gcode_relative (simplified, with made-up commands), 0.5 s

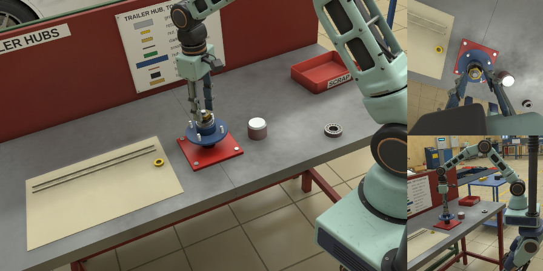R 559 101 997, 1 1 -100, 34 -94 0, 48. Base. Camera -215 567 1619, 68 -39 -62, -59 -80 -13

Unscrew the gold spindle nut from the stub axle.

G91 G1 X0.0 Y0.0 Z-0.6 A0.2 B0.1 C-57.7 S48.0
